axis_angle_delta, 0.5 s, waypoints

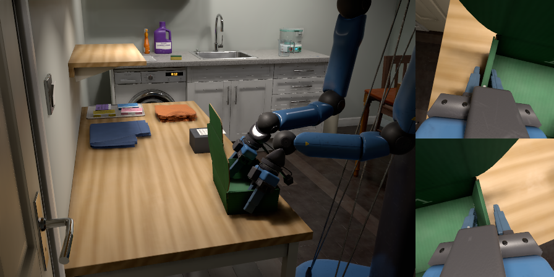R 539 -116 39, 53 -19 -82, -13 -98 14, 40. L 546 125 28, 54 16 -83, 6 -99 -16, 24. Base. Camera 881 1118 626, -19 -92 -34, -98 20 1

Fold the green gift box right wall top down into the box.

right position: 0.2 -0.3 -0.1; rotation: -0.82 0.50 -0.27 0.5; gripper: 3.1
left position: 0.0 0.2 -0.8; rotation: 0.30 -0.87 0.38 1.3; gripper: 2.3
base: 0.0 0.0 0.0
